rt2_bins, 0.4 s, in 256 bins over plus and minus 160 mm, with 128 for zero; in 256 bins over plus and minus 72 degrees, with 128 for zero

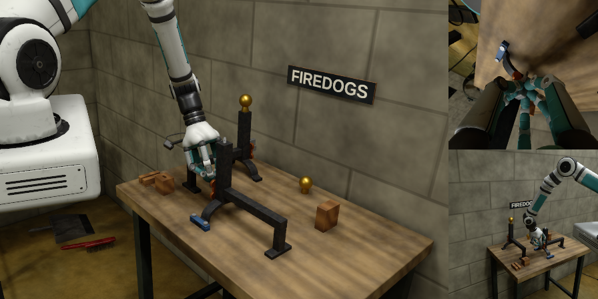R 475 276 103, 17 -46 -87, 99 6 16, 13, tips 0 -13 146, 16 -4 143, 7 12 147, -7 16 144, -14 -9 144. Base. Camera 141 -630 582, 35 86 -38, 93 -36 3

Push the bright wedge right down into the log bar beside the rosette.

0 128 129 130 128 128 128 201 128 116 128 137 124 129 135 138 128 121 136 129 117 126 129 128 128 128
